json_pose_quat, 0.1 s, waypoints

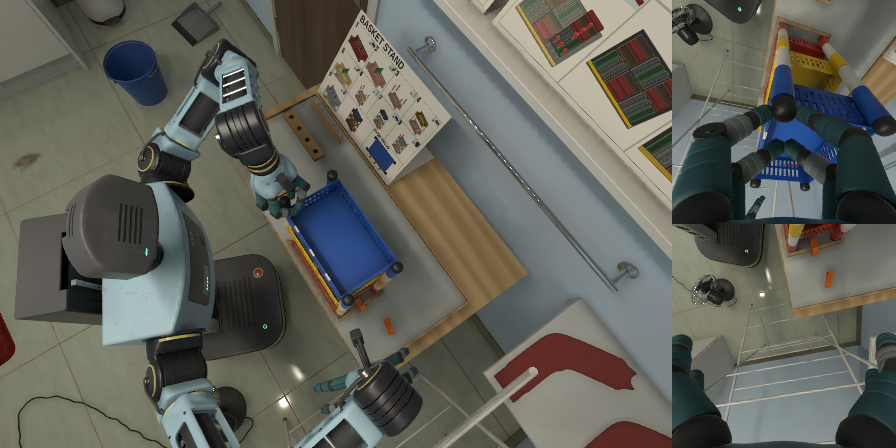R 437 -310 337, 0 0 -100, 98 17 0, 112, tips 19 -86 119, 19 86 119, -19 87 118, -19 -86 119. L 352 49 361, 21 -26 -94, 80 60 2, 18, tips 18 17 131, 19 -17 130, -19 -6 127, -19 7 127. Base. Camera 365 -226 1066, 10 29 -95, 98 -19 4
{"right": {"position": [0.437, -0.310, 0.337], "rotation": [0.003, -0.643, -0.766, 0.000], "gripper": 0.112, "thumb": [0.019, -0.086, 0.119], "index": [0.019, 0.086, 0.119], "middle": [-0.019, 0.087, 0.118], "ring": [-0.019, -0.086, 0.119]}, "left": {"position": [0.352, 0.049, 0.361], "rotation": [0.156, 0.440, 0.881, -0.070], "gripper": 0.018, "thumb": [0.018, 0.017, 0.131], "index": [0.019, -0.017, 0.130], "middle": [-0.019, -0.006, 0.127], "ring": [-0.019, 0.007, 0.127]}, "base": [0.000, 0.000, 0.000]}

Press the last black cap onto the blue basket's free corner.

{"right": {"rotation": [0.004, -0.644, -0.765, 0.000], "thumb": [0.019, -0.087, 0.118], "index": [0.019, 0.087, 0.118], "middle": [-0.019, 0.088, 0.118], "ring": [-0.019, -0.087, 0.118]}, "left": {"position": [0.352, 0.049, 0.349], "rotation": [0.156, 0.440, 0.882, -0.070], "gripper": 0.002, "thumb": [0.018, 0.007, 0.127], "index": [0.021, -0.002, 0.124], "middle": [-0.019, -0.003, 0.126], "ring": [-0.019, 0.003, 0.125]}, "base": [0.000, 0.001, -0.001]}
